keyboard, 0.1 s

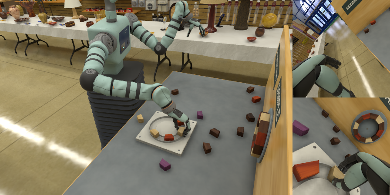R 109 633 662, 0 100 0, 87 0 -49, 20, tips 13 24 104, 18 56 105, 3 57 105. L 299 438 1353, 0 100 0, -97 0 24, 81, tips 13 10 103, 18 -89 104, 3 -90 105. Base. Camera 676, -4 56 83, 100 8 0

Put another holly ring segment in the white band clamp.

R> x15 thumb 0 -1 1 index 0 2 1
